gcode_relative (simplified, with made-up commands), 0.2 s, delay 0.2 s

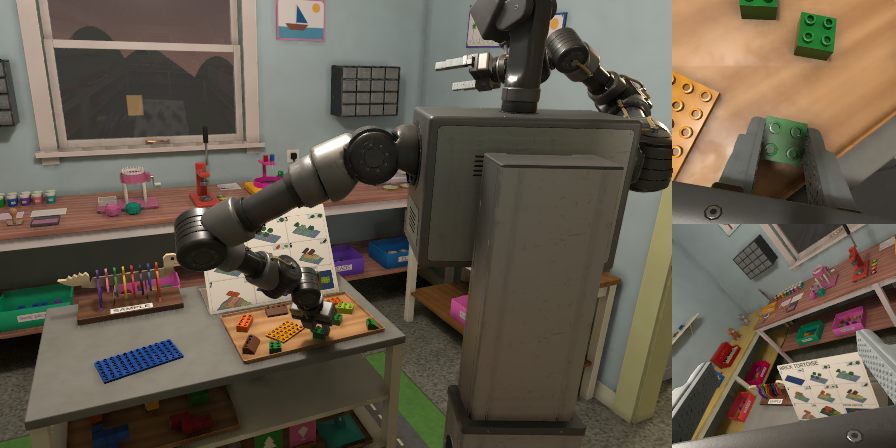R 488 33 696, 55 82 -16, 71 -56 -43, 110. L 341 357 33, 50 -18 -85, -35 -94 0, 30. Base. Camera -878 341 738, 95 -2 -31, -1 -100 2

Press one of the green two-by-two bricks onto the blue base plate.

T2 G91 G1 X-13.9 Y41.4 Z8.0 A0.0 B0.1 C5.5 S0.0
